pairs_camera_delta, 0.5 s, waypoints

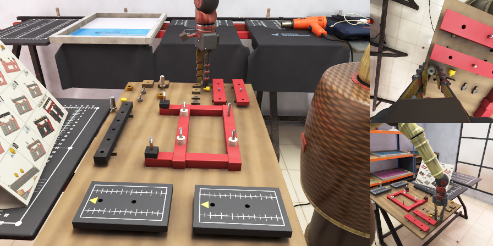R 73 -166 1138, 0 87 50, 31 47 -83, 20. Camera 461, -1 -87 -50

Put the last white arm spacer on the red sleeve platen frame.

position x=+4 y=-65 z=-66 grip=-6
